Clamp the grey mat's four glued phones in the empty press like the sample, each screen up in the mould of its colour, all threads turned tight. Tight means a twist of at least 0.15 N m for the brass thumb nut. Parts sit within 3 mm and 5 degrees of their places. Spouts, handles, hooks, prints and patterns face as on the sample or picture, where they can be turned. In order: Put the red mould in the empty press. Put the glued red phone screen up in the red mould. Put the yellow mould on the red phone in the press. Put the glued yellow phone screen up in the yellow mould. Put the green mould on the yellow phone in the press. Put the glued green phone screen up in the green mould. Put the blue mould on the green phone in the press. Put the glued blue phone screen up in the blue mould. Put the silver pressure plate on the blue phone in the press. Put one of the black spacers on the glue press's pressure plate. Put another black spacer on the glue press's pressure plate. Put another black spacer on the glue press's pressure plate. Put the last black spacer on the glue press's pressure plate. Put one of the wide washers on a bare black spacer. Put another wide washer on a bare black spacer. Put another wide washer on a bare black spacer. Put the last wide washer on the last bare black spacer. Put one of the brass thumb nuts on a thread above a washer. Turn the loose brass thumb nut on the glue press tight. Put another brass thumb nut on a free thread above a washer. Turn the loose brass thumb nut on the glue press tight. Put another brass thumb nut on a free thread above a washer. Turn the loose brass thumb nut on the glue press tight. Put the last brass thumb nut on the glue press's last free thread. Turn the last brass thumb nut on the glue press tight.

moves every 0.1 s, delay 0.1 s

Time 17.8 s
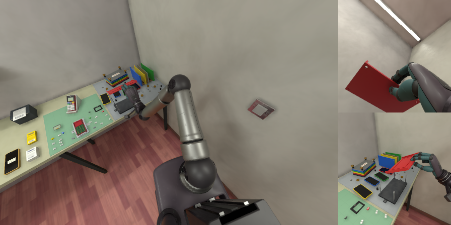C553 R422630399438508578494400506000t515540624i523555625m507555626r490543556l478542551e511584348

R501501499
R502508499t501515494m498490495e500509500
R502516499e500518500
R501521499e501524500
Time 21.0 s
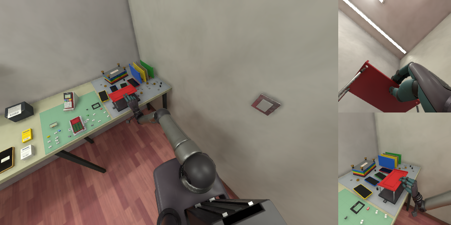C553 R412661411442471576517404476000t515539624i523555625m506554626r490543556l478542551e489639345

R501505499
R501505499
R501505499
hold
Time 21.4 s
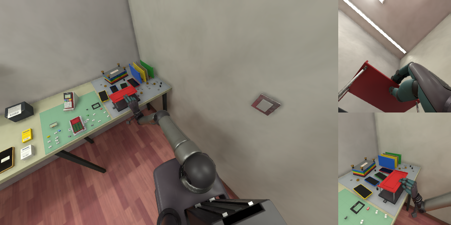C553 R412663411442471576517404476000t515539624i524555625m507554625r490543556l478542551e489642344

hold
hold
R502502499495500497500t501513495m498490494
R502505499490500493500t501511497i499493498m498491495
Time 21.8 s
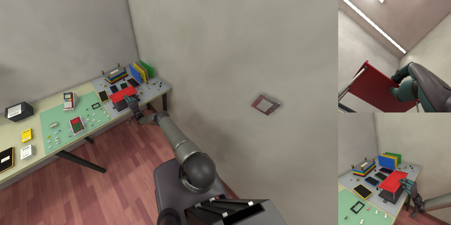C553 R412664411441472576516404477000t515539624i524554625m507554625r490543556l478542551e489641344

R502507499485500489500t501510497i499494498
R502508499482501486500t501509497i499495498m499492495
R501509499480501484500t501509497i499496498m500493496
R501510499480500484500e518462512
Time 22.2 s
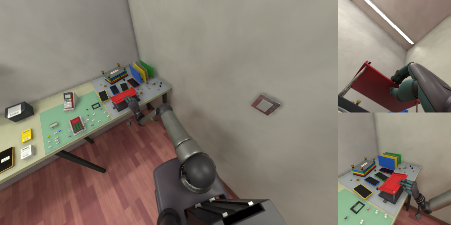C553 R412668411440498580500400498000t515539624i524554625m506554625r490543556l478542551e494627350

R501513498480500484500t501508498m500494497
R501512499480500485500i499497499
R501513499482500486500
R501514499485500488500
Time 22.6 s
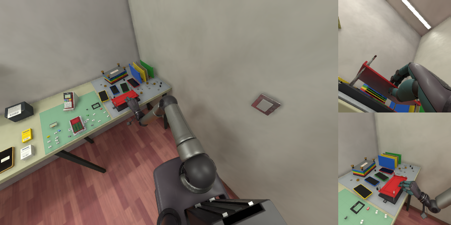C553 R412674411442528577482404521002t516537625i524553625m506554625r490543556l478542551e499615352

R501513499488500491500m499495498
R501510499490500493500i500499500
hold
hold
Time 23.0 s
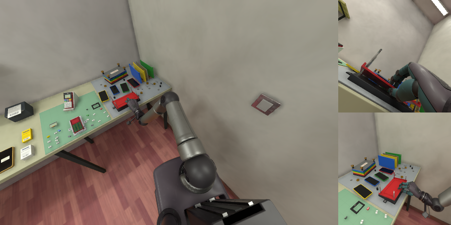C553 R412679411446543572473410533003t516536625i524553625m506554625r490543556l478542551e501611352

hold
hold
R502499499497500497500t500506499m500497499
R503499497495500495500t500499500i500499500m500499500
R505498495493501494500t500498500i500502500m500502500
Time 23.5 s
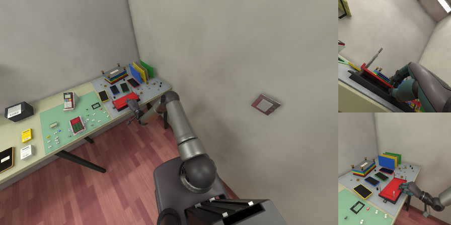C553 R412679411447546571471411536004t516535626i524554625m506555626r490543556l478542551e501609352

R507498492493500495500t500496500i500504500m500504500
R509498491493500495500t500495499i500506499m500505499r500499502l500499501
R509499490493500495500i500506500m500504500r500500504l501497503
R510499489493500495500t499496499i500503500r500499504l500499504
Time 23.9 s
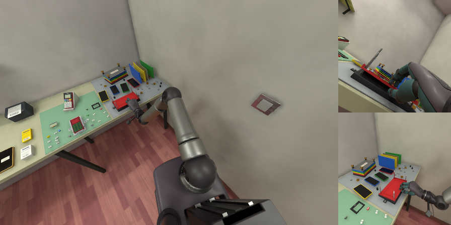C553 R415679408450555567465417543011t516534624i524559625m506560625r490542558l478541552e503603352

R510496487493500494500r500497504l501499503
R512485487491501494500t499501500r500497504l501500506
R515474487488504493500r500499504e517457492
R522466489483515495500r500500504e518452488
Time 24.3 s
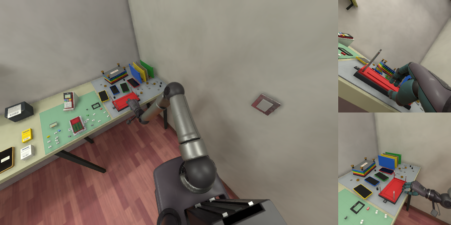C553 R419675403456566561460425553014t515532624i524560625m506560625r490540563l479539558e507592351

R529465492477526498500r500500502
R533468495474536501500t500501500r500500502
R534473497473541502500
R535475499473544502500e497471484
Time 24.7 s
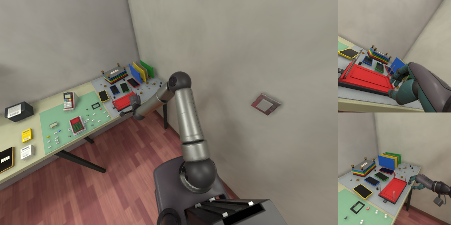C553 R430665402477583552486445582012t515533624i524560625m506560625r490540566l479540559e510575344

R536476500471547503500e500481489
R539475502470550503500e502491495
R541475502468552503500e502499500
R541475501469550503500e502506504
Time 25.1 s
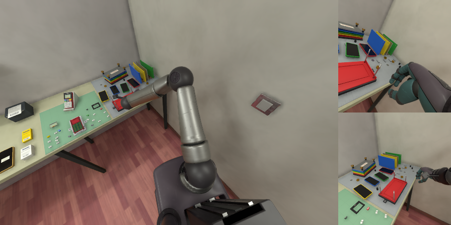C553 R444657402497596527541477588012t515533624i524560625m506560625r490540566l479540559e511570341

R535479500473542503500
R528484500480532502500
R517490500488519501500
hold
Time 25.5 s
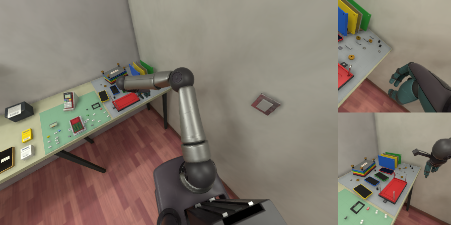C553 R454651401500600501574500567012t515533624i524560625m506560625r490540566l479540559e512573343

hold
hold
hold
B503501500
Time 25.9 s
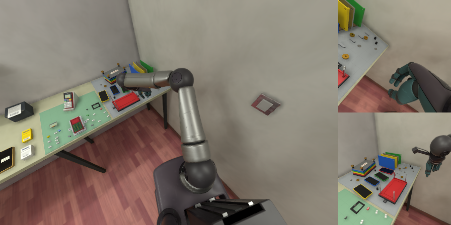C553 R455651401500600499576501565012t515533624i524560625m506560625r490540566l479540559e511573343

B511503500
B521505500
B531507500
B539509499
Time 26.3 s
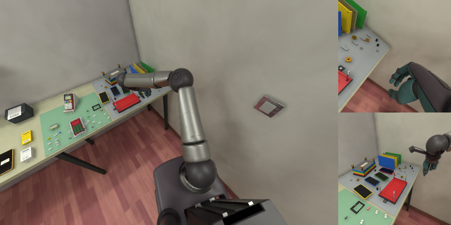C553 R454651401500600499576501565012t515533624i524560625m506560625r490540566l479540559e511573344

B546510499
B552512499
B556513500
B560514500
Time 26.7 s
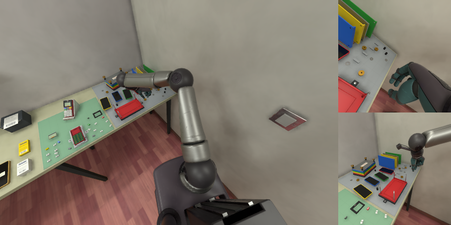C553 R454651401500600499576501565012t515533624i524560625m506560625r490540566l479540559e511573343

B562514499
B562514499
B561514499
B558514500
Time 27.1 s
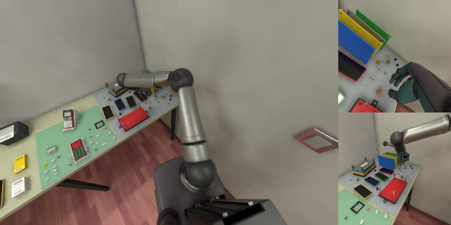C553 R455651401500600499576501565012t515533624i524560625m506560625r490540566l479540559e511573343

B554513500
B549511499
B542509499
B534508500
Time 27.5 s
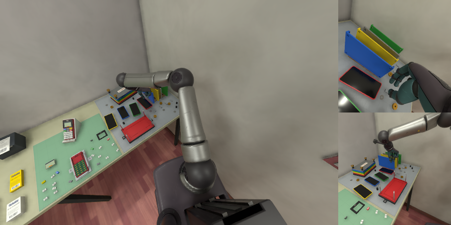C553 R455651400500600499576501565012t515533624i524560625m506560625r490540566l479540559e512573342

B525506500
B516504500
B507501500
hold
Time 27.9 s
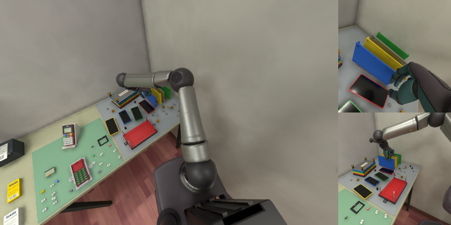C553 R455651400500600499576501565012t515533624i524560625m506560625r490540566l479540559e512573342

hold
hold
hold
hold
